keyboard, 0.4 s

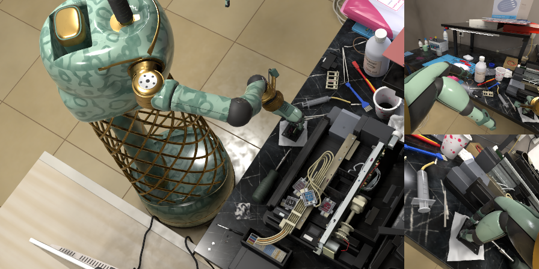R -8 1743 841, 5 100 -1, 82 -5 -57, 3, tips 13 28 105, 13 50 106, 5 37 63. L -124 1479 1116, 23 67 -70, -96 3 -29, 81, tips 13 10 103, 18 -89 104, 3 -89 105. Camera 1772, -15 89 42, 99 16 0

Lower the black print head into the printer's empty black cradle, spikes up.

R> r5 x3 thumb 1 9 -4 index 2 -10 -4 middle 0 0 -5
